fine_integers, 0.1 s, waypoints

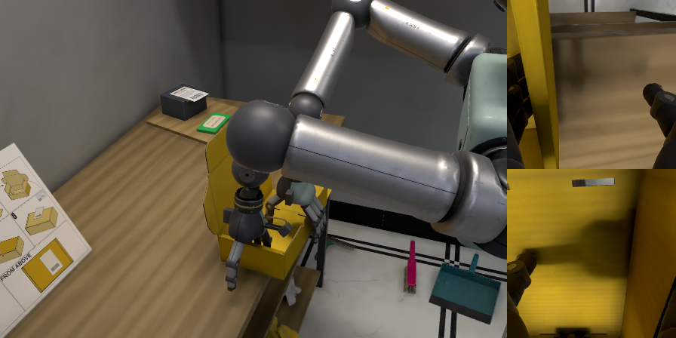R 458 -73 17, 2 1 -100, -100 4 -2, 107, tips 0 -63 145, 23 62 147, 0 61 147, -23 61 147. L 510 125 37, 1 19 -98, 8 98 19, 102, tips 0 60 145, 23 -60 146, 0 -60 146, -23 -60 146. Base. Camera 201 864 799, 30 -79 -54, -94 -35 -2
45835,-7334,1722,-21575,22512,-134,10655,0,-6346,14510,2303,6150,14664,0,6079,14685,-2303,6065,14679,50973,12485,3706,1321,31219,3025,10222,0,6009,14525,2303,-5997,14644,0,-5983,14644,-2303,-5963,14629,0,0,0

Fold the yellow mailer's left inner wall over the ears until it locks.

45648,-8005,658,-21680,22983,291,10269,0,-6053,14620,2303,6084,14653,0,6118,14687,-2303,6133,14683,51126,13657,3708,1363,31208,3155,8626,0,5978,14529,2303,-4806,14771,0,-4890,14772,-2303,-4963,14729,30,12,-1
